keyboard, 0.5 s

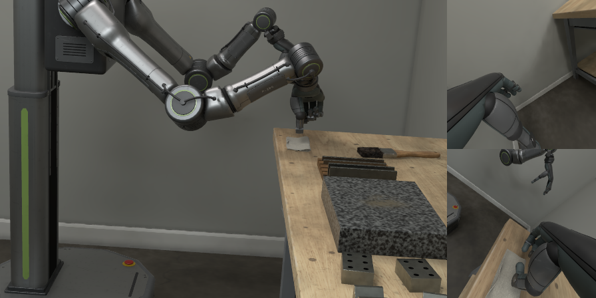R 246 517 2015, 9 100 -2, 13 1 99, 15, tips 20 33 128, 20 79 130, 8 52 88, -12 48 78, -26 46 71. L 274 491 2606, 0 100 0, -100 0 3, 114, tips 18 13 147, 25 -124 148, 5 -124 149, -15 -125 145, -33 -123 122. Camera 690, 2 28 96, 100 -6 0

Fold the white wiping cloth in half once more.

R> a2 f15 w1 q1 thumb 0 1 0
